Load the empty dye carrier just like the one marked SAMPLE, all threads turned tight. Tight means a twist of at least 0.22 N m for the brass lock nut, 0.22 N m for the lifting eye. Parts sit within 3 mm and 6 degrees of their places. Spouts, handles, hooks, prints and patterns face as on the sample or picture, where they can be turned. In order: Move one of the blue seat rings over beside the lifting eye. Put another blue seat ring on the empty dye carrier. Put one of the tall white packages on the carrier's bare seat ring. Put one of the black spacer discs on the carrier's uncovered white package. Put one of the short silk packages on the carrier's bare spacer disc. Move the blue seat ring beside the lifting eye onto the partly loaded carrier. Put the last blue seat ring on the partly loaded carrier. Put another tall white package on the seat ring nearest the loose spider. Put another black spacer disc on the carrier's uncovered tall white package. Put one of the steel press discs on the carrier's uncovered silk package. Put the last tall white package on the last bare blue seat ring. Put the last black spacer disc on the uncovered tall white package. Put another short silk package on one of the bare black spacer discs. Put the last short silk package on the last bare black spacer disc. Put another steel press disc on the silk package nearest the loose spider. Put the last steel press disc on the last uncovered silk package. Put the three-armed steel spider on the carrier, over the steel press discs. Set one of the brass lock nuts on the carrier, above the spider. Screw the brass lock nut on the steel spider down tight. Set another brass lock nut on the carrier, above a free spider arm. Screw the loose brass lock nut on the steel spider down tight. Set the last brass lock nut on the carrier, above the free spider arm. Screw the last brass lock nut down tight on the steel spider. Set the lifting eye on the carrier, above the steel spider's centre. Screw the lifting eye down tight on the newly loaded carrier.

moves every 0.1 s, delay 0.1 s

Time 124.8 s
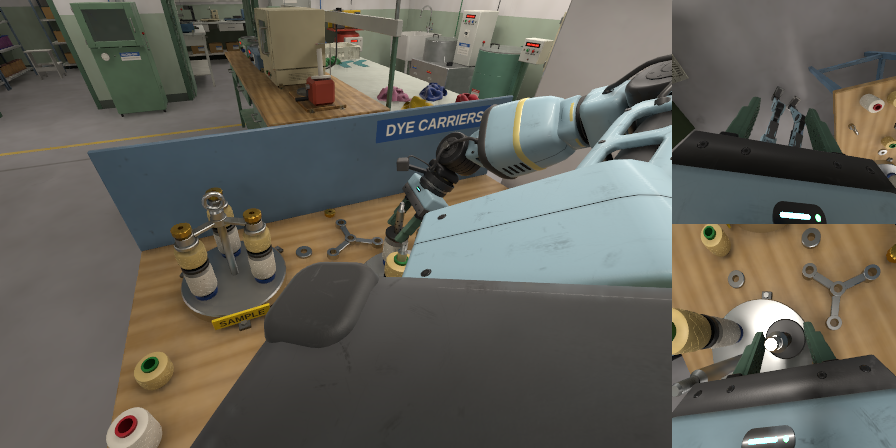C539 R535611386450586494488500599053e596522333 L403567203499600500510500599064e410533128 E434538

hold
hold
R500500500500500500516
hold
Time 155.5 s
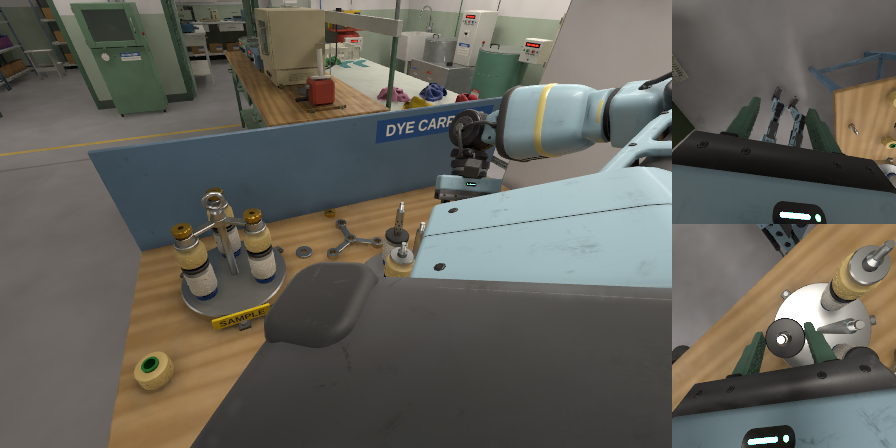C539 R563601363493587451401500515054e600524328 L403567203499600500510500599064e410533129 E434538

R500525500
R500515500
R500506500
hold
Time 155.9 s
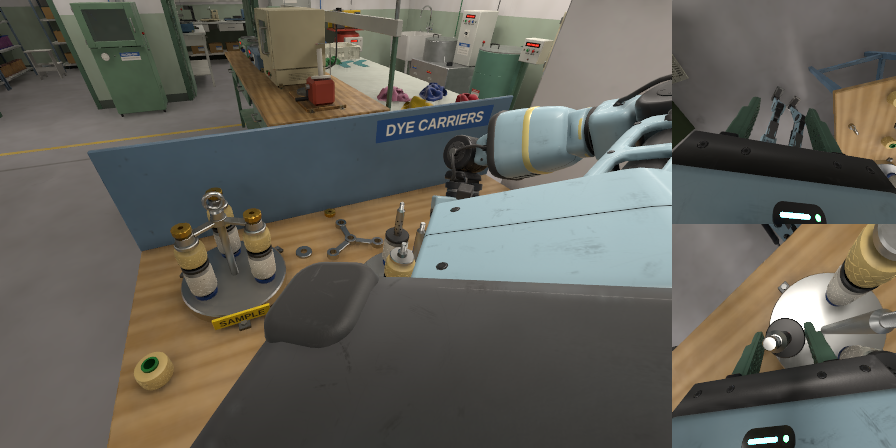C539 R563612363493587451401500515054e599527331 L403567203499600500510500599064e410533128 E434538

hold
R500500500500500500515
hold
hold
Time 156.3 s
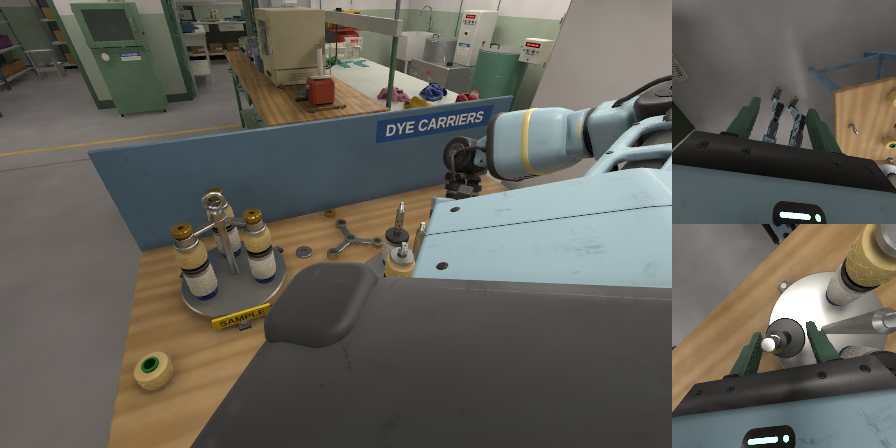C539 R563612363493587451401500515067e599527331 L403567203499600500510500599064e410533129 E434538

hold
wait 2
R501491504e502502498
R501481508
R501469513501503500500
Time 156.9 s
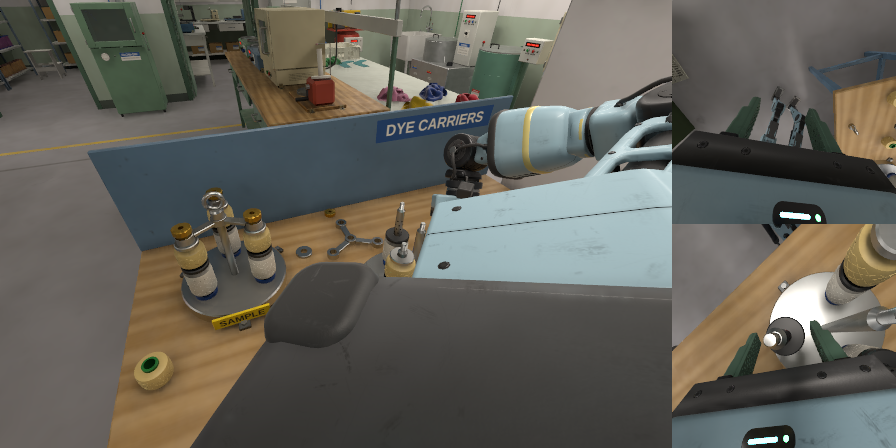C539 R563609364493587451401500515069e599527331 L403567203499600500510500599064e410533128 E434538

R500459516502507500504
R497454518503511499500
R493455517504515498500
R485458515505517498500
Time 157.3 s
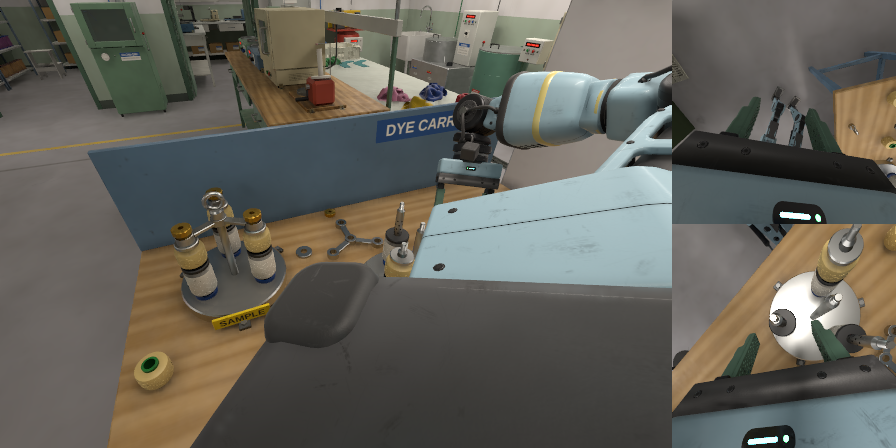C539 R562592371488589455404500527073e600523329 L403567203499600500510500599064e410533129 E434538

R477462511506518498500
R467472505505518498500
R459483498505518497500
R455495493505518497500
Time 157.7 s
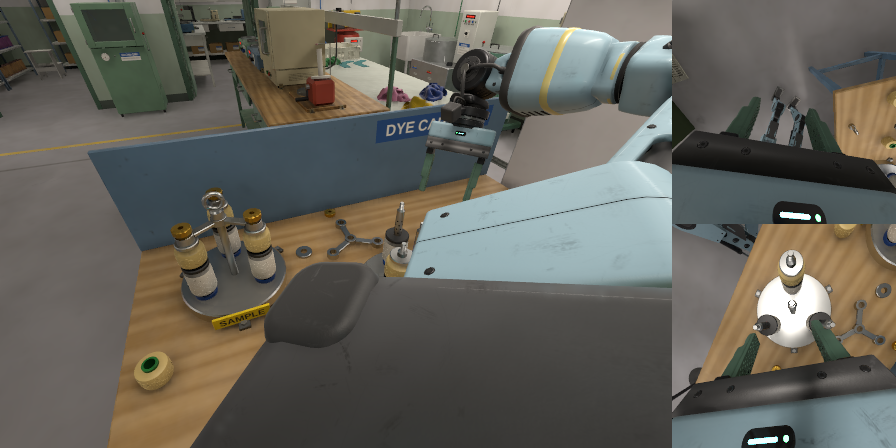C539 R551577375480592467414500552073e599517326 L403567203499600500510500599064e410533129 E434538

R455504489505518497500
R456510487504518497500
R457514486504518496500e491493507
R458517485504518496500
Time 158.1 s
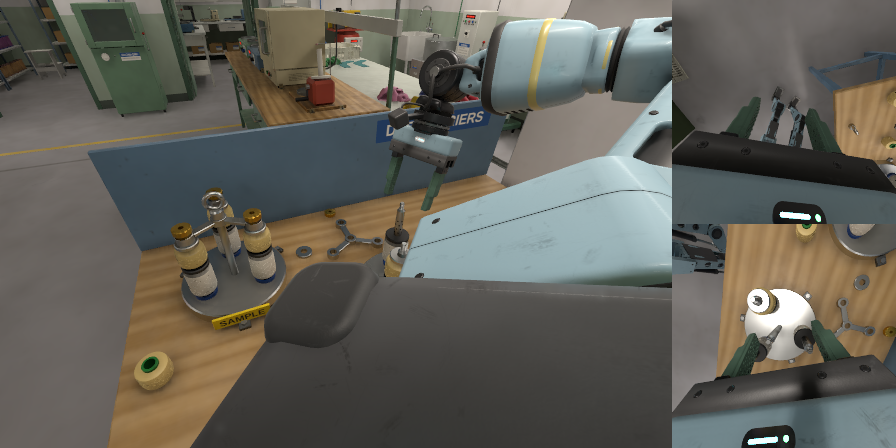C539 R532579371479595479431500573073e596512327 L403567203499600500510500599064e410533129 E434538

R460518485503518496500
R461519485503518495500
R462521484503518495500
R462522484502518495500
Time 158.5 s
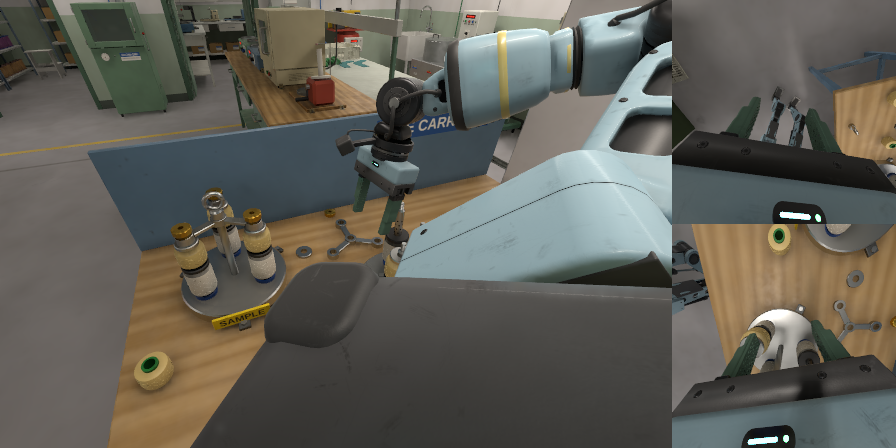C539 R514587364482598490452500588073e589508333 L403567203499600500510500599064e410533129 E434538

R463523484502518495500
R464524484502519495500
R465524484502519495500
R467523484501518495500
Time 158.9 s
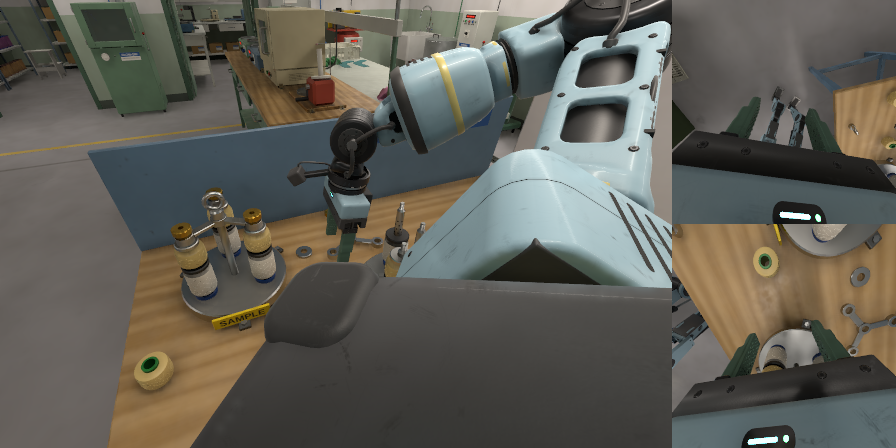C539 R498598357488599497477500597073e575508344 L403567203499600500510500599064e410533129 E434538

R469523484500516495500e470539532
R475520488500513496500e478545527
R483515493500510497500e485539518
R487511495501508498500e488529512
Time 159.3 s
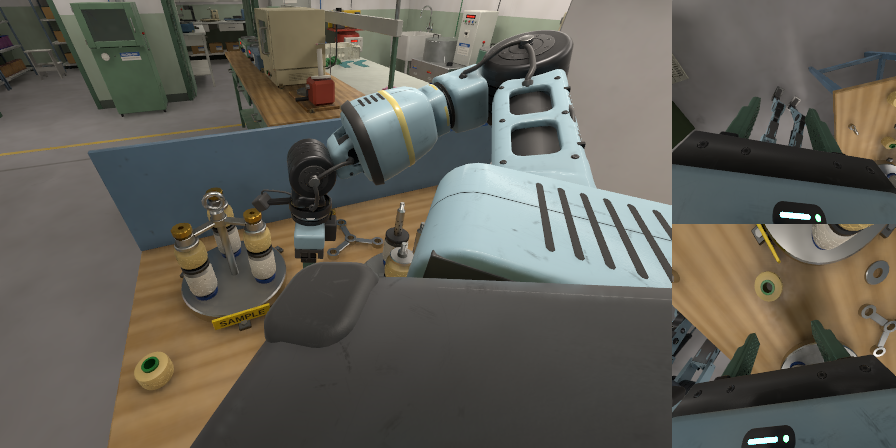C539 R486607351495600499498501600073e562523357 L403567203499600500510500599064e410533128 E434538

R488510494501507498500e484515509
R488510494500506498500e477494505
R486515493499506498500e465477502
R482522491500506498500e453473501
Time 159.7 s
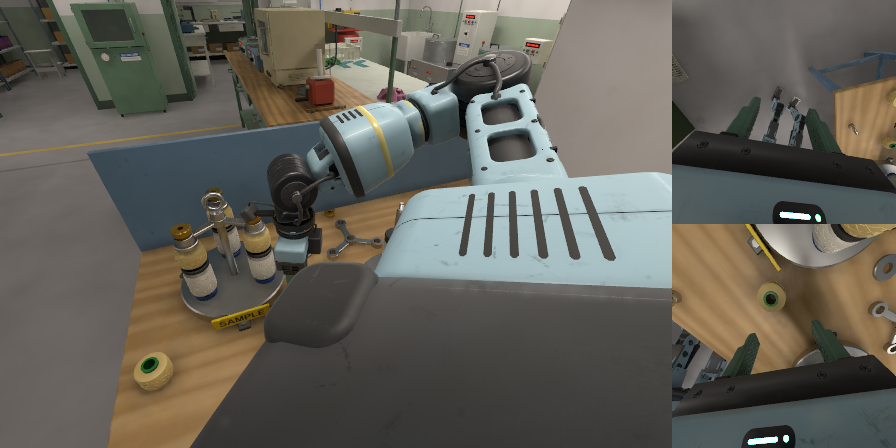C539 R481612349498600500509500600073e554528361 L403567203499600500510500599064e410532128 E434538

R479526490500505499500e448481500
R485527492499503499500
R493522496
R498512499500501501500
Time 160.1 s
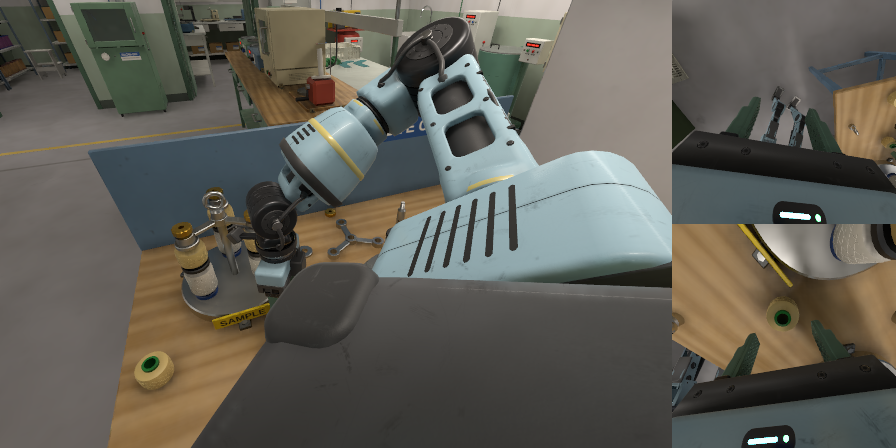C539 R474622345501600500515500599073e535520361 L403567203500600500510500599064e410533129 E434538

hold
hold
R500500500
hold
hold
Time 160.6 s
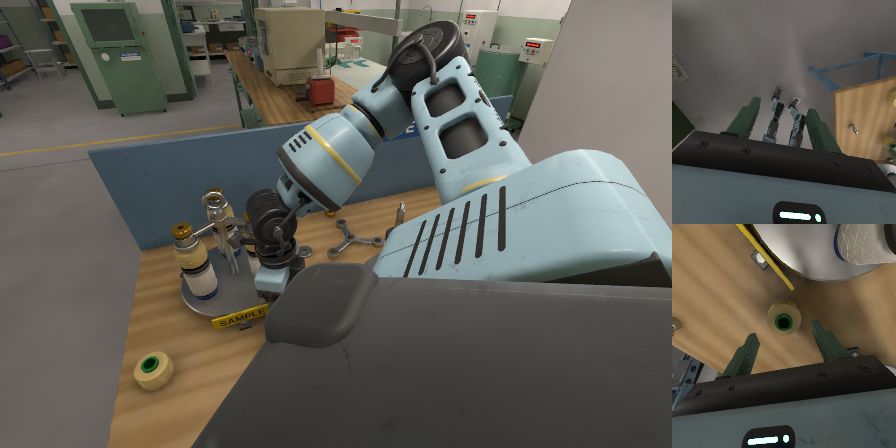C539 R474624345500600500515500599073e532521362 L403567203499600500510500599064e410533129 E434538

hold
R499509500500500500497
R497519501500500500496
R498527501500500500497
R498529501
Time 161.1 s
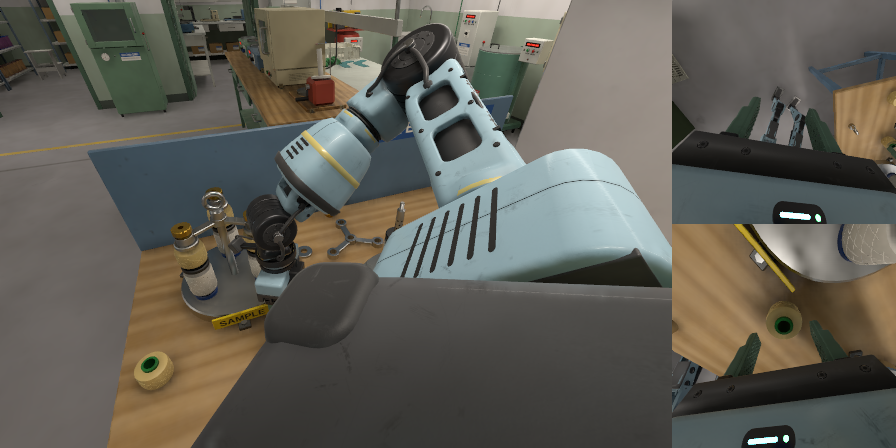C539 R473628345500600500515500599069e529523362 L403567203499600500510500599064e410533129 E434538

R500524500500500500497
R500515500
R500507500500500500497
R500502500
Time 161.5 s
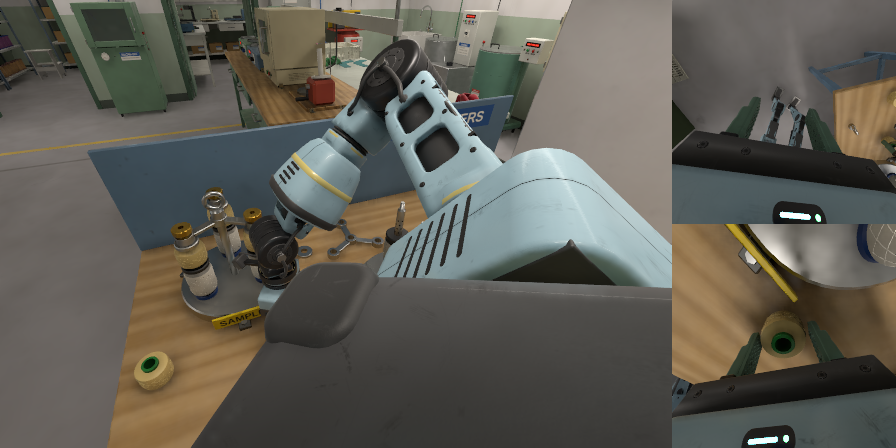C539 R473638345500600500515500599064e523527362 L403567203499600500510500599064e410533129 E434538

R500500500500500500497
hold
R500500500500500500497
hold
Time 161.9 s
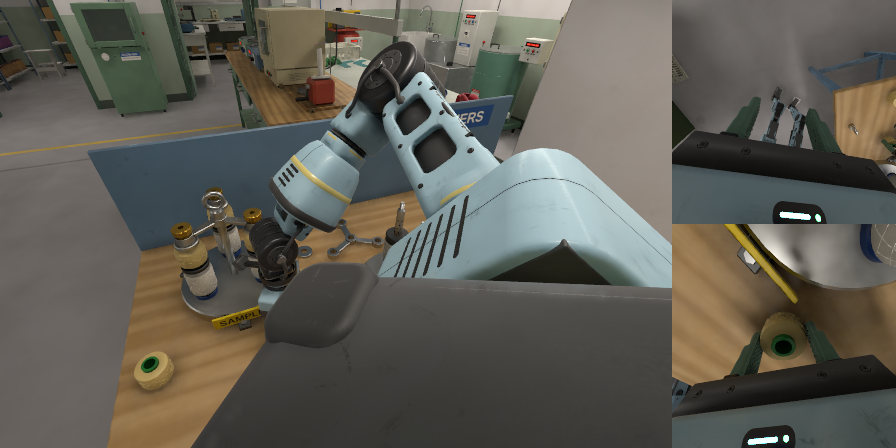C539 R473639345500600500515500599058e523527362 L403567203499600500510500599064e410533129 E434538

R500500500500500500497
hold
hold
R500500500500500500497
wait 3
R500500500500500500497
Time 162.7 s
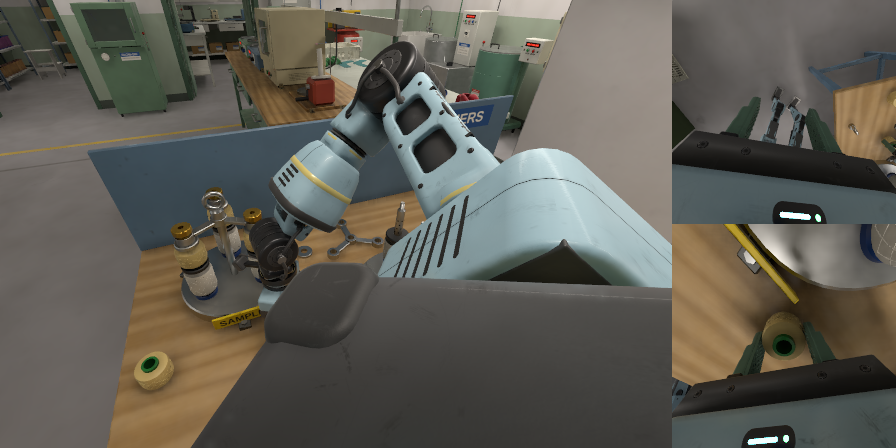C539 R473639345500600500515500599052e523527362 L403567203499600500510500599064e410533129 E434538

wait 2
R500490500
R500479500
R501465500
R504455501
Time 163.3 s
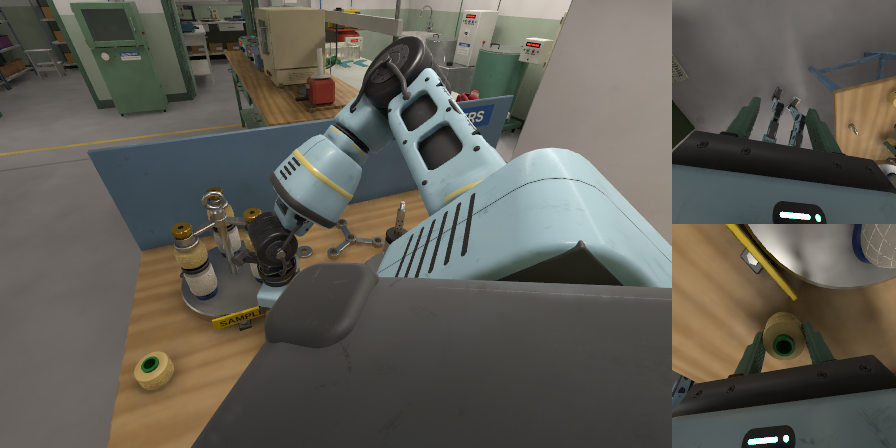C539 R473634345500600500515500599051e525525362 L403567203499600500510500599064e410533128 E434538

R508449502
R513450503
R517458504e546507498
R519467504e544517499
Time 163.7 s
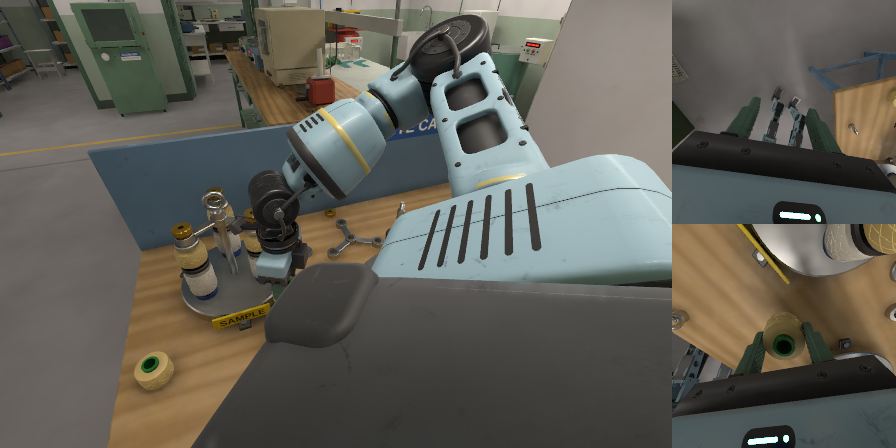C539 R476614346500600500515500599051e541519361 L403567203499600500510500599064e410533129 E434538

R519472504e537515497
R519476504501499500500e529503493
R519479504e523485488
R520481504500500499500e518471484
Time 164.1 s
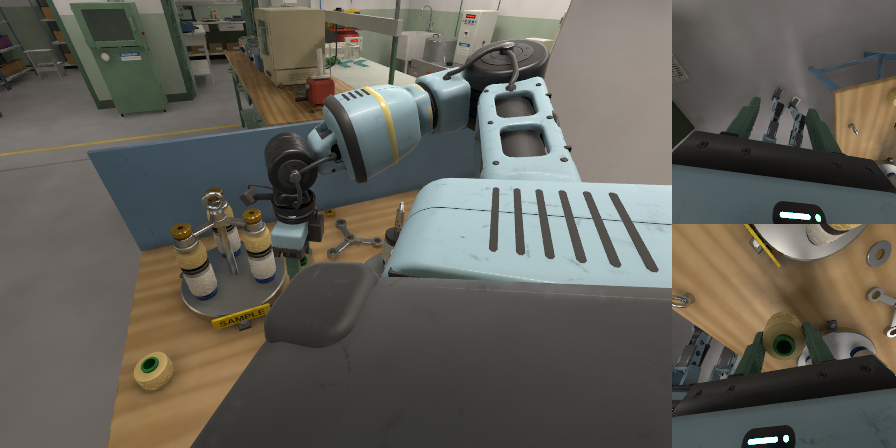C539 R484601348499600500515500599051e558525359 L403567203499600500510500599064e410533128 E434538

R522481505e518466480
R530478507e526464472
R539475509e534467465
R545474510
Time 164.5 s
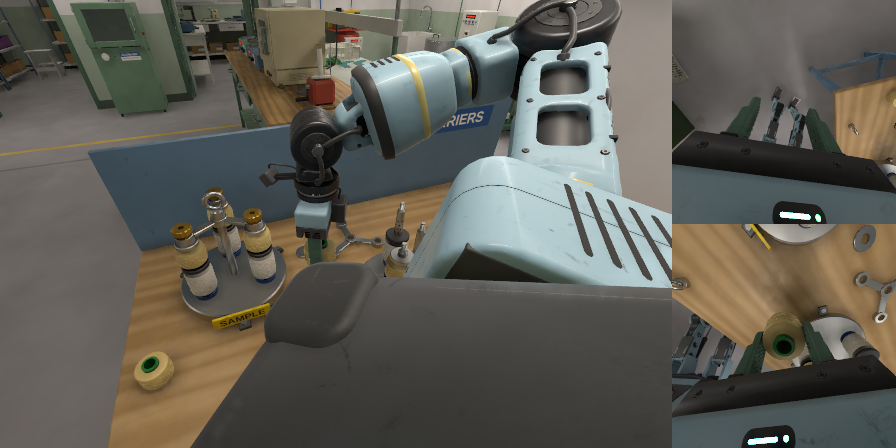C539 R495592350500600500515500599051e567511350 L403567203500600500510500599064e410533128 E434538

R547476511
R548479511
R549481511
R550483512e538508463
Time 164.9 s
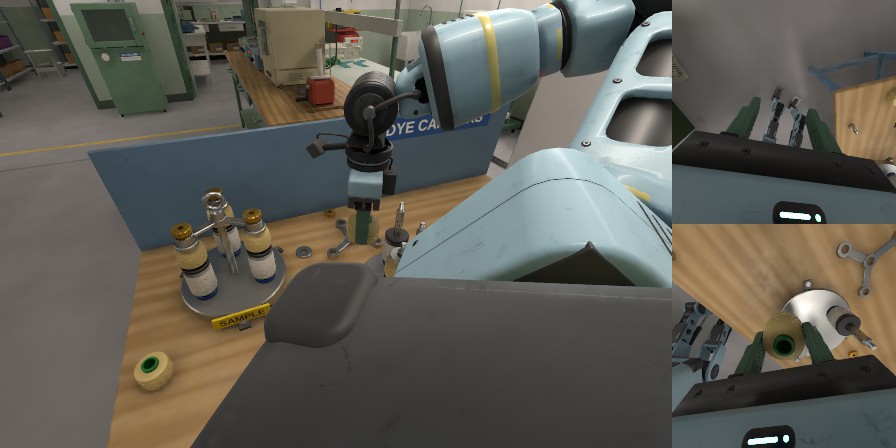C539 R514582355500600500515500599051e584502332 L403567203499600500510500599064e410533129 E434538

R551485512e541527469
R552487512e539537474
R552490513e535540476
R552493513501499499500e529543479
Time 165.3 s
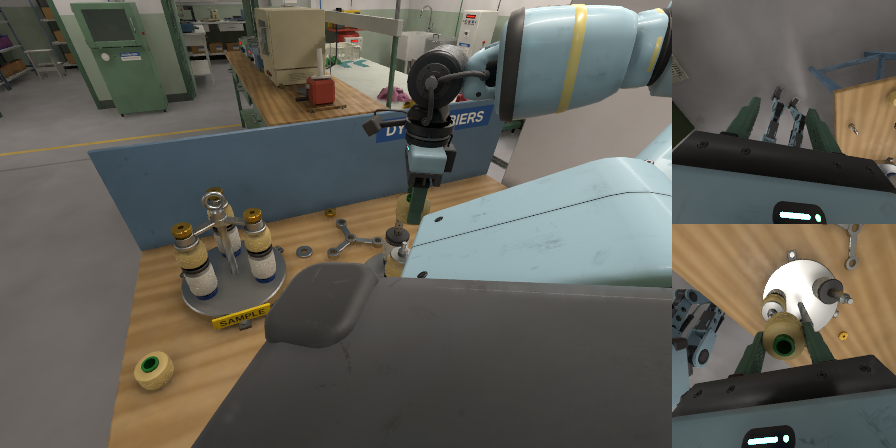C539 R537575359499600499515501599051e601510317 L403567203500600500510500599064e410533129 E434538

R551497513e523538480
R544505511e515524482
R535513509
R520517506
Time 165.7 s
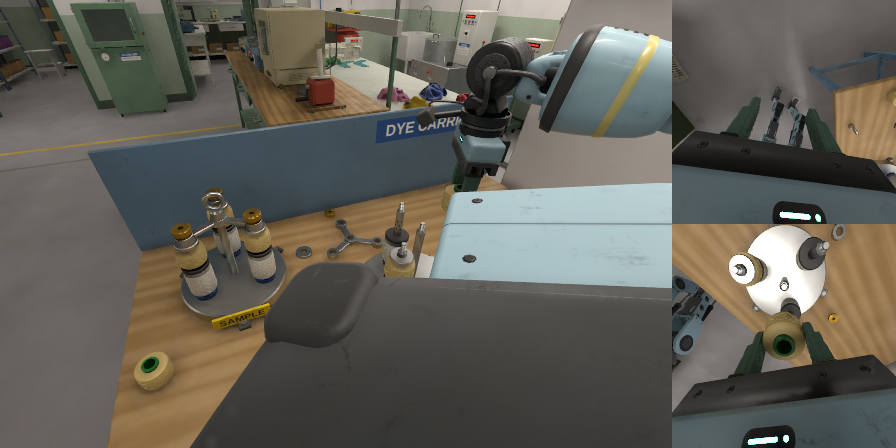C539 R558575364499600500515501599051e611526308 L403567203499600500510500599064e410533129 E434538

R507518503
R501512501
hold
hold
